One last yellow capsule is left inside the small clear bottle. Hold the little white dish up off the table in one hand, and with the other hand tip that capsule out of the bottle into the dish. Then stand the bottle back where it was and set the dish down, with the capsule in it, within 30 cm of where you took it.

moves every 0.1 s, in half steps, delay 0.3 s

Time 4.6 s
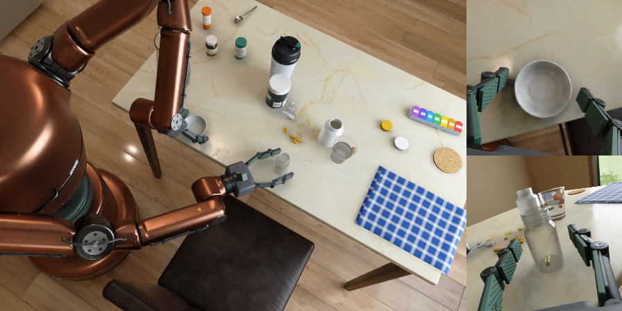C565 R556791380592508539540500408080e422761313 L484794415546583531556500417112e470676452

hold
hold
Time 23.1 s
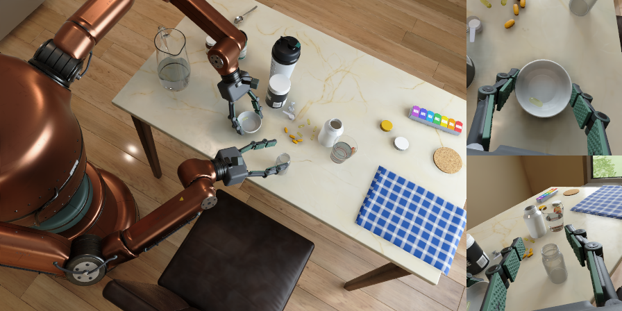C565 R546764376590524536537500407070e419764298 L531793420537585462428500430082e444714501

hold
R497496500
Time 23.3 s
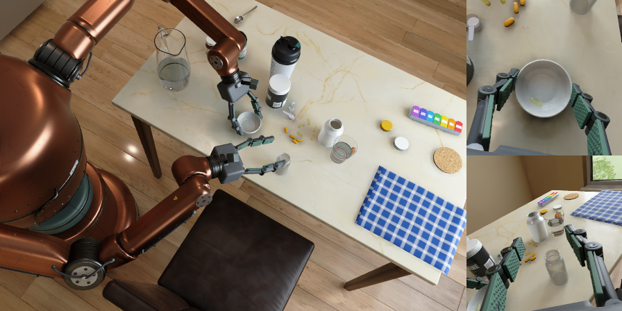C565 R543757375590524536537500407070e419763295 L530794420537585462428500430082e444714501

hold
hold
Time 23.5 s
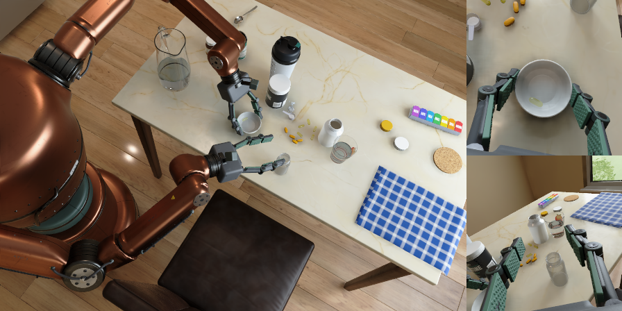C565 R542755374590524536537500407070e419763295 L530794420537585462428500430082e444714501

L499498498500500500524
hold
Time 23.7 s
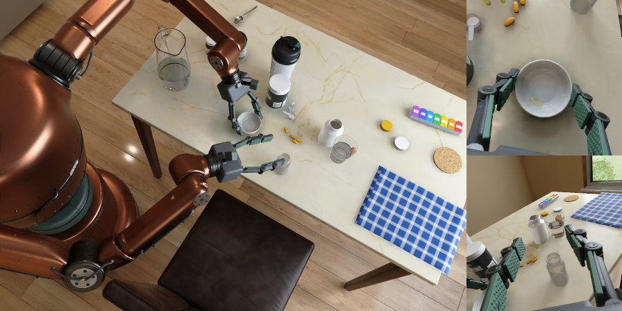C565 R542754374590524536537500407070e419763295 L531794420537585462428500430082e444714501

hold
hold
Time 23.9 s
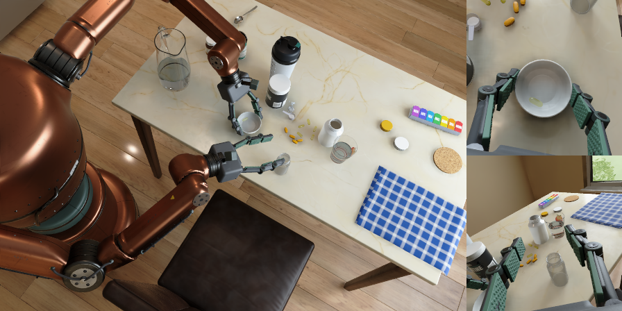C565 R542754374590524536537500407070e419763295 L531794420537585462428500430082e444714501

hold
hold
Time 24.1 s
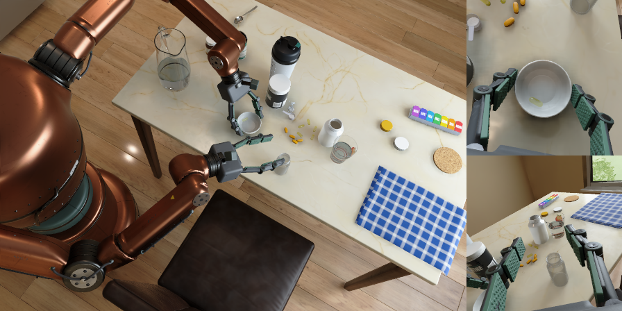C565 R542754374590524536537500407070e419763295 L531794420537585462428500430093e444714500

L498496501
L495484504
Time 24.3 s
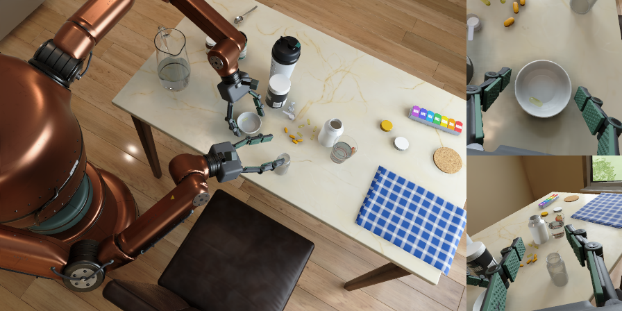C565 R542754374590524536537500407070e419763295 L531794420537585462428500430106e444714500

L491464509
L482434516
